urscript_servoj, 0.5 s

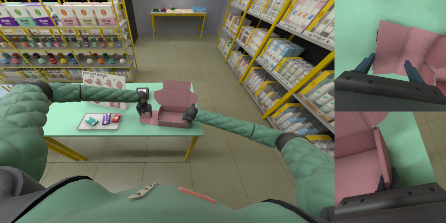R joints 48 39 -80 108 30 -76 73, 706 -108 23, 41 -1 -91, -2 -100 0, 9. L joints 75 48 -108 103 72 -64 60, 699 250 40, 0 -1 -100, -1 -100 1, 82. Torso joints 818. Base. Head 6 50. Camera 138 11 792, 63 6 -77, 10 -99 0
servoj([0.8296, 0.6795, -1.3902, 1.8848, 0.5261, -1.3257, 1.2821]) # right
rq_move(234) # right
servoj([1.3083, 0.8410, -1.8795, 1.7997, 1.2570, -1.1210, 1.0471]) # left
rq_move(64) # left
set_torso([0.818])
set_base([0.000, 0.000, 0.0000])
set_head([0.1032, 0.8714])

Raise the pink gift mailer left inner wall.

servoj([0.8189, 0.6753, -1.3960, 1.8762, 0.4937, -1.3093, 1.2962]) # right
rq_move(255) # right
servoj([1.3418, 0.8127, -1.8745, 1.8335, 1.2693, -1.1653, 1.0980]) # left
rq_move(70) # left
set_base([0.000, 0.000, -0.0003])
